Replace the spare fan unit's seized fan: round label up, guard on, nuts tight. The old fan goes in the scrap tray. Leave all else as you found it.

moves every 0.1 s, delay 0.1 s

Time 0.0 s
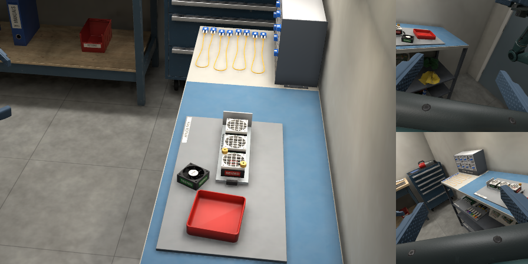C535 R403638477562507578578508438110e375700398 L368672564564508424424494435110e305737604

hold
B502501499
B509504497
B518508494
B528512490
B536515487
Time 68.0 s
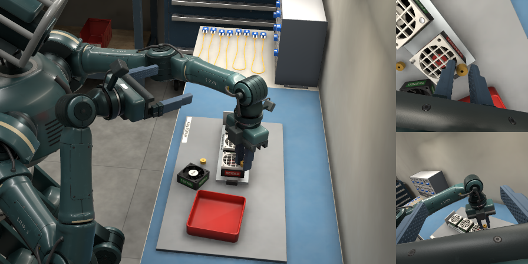C535 R491638494579507561560508421110e445700424 L535714520499600500545500411021e482669573

L500500500499556500500
L500500501499556499500
L500500500499555499500
L501500500500556500500
L500500499500556500500
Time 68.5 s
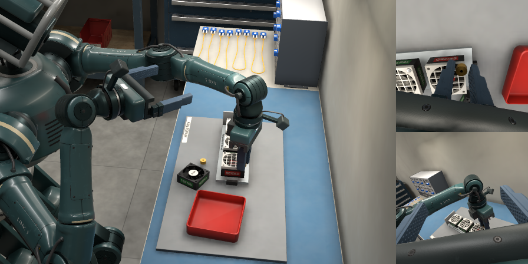C535 R491638494579507561560508421110e445700424 L534714520499600499450499414021e483669573

L500500500499556500500
L500500501499556500500
L500500501499556500500
L500500500500556500500
L500500500499555500500
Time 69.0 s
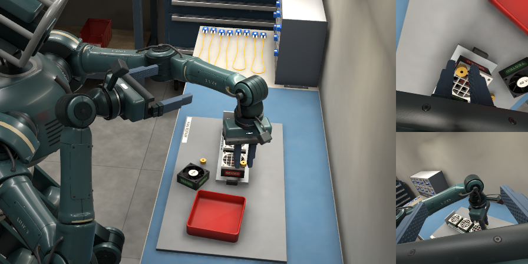C535 R491638494579507561560508421110e445700424 L534714520498600500400498496021e482669572

L500500500499555500500
L500500500499556499500
L500500500499556499500
L500500500500556500500
L500500500500556500500
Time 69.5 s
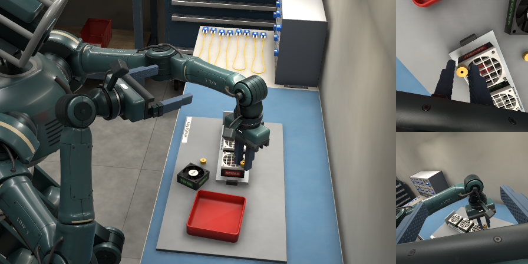C535 R491638494579507561560508421110e445700424 L535714520499600500442500582021e482669573

L500500499500556500500
L500500500499556500500
L500500500499553500500
L500500501499543500500
L500500500500528500500
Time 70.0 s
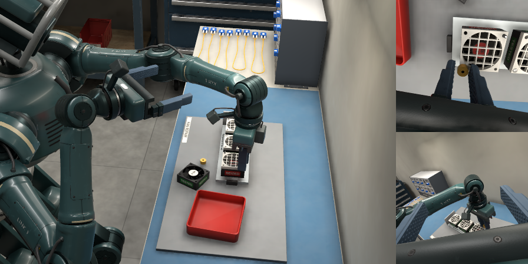C535 R491638494579507561560508421110e445700424 L535714520499600500537500593021e482669573

L500500500500514500500
hold
hold
hold
L500500500500497500478
